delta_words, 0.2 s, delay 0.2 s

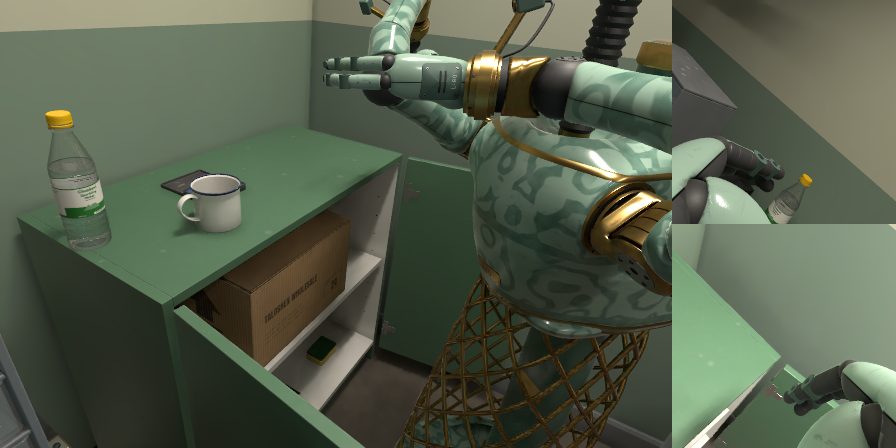R 121 176 875, -24 97 -10, 43 20 88, 81, tips 13 -10 103, 18 89 104, 3 90 105. L 42 78 502, -54 11 84, 84 -1 54, 81, tips 13 10 103, 18 -89 104, 3 -89 105. Camera 749, 3 49 87, 100 -6 0

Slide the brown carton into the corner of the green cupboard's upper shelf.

R right 74 down 26 away 14 tipnear 10 tipright 13 L right 0 tipaway 0
